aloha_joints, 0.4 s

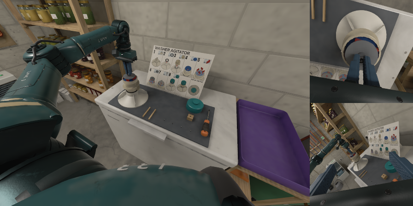R joints 132 98 -120 128 -26 33 -38, 402 -224 1223, 50 86 -7, 80 -49 -36, 110. L joints 95 57 -86 69 -91 99 -168, 527 439 1054, 0 0 -100, 0 100 0, 9. Torso joints 420. Camera 102 39 1351, 63 34 -70, 47 -88 0
[1.663, 1.001, -1.492, 1.205, -1.585, 1.733, -2.935, 0.08, 2.300, 1.712, -2.087, 2.229, -0.446, 0.569, -0.669, 1.00, 0.420]

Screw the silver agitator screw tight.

[1.650, 0.997, -1.471, 1.200, -1.596, 1.745, -2.113, 0.22, 2.300, 1.712, -2.087, 2.228, -0.446, 0.569, -0.669, 1.00, 0.420]
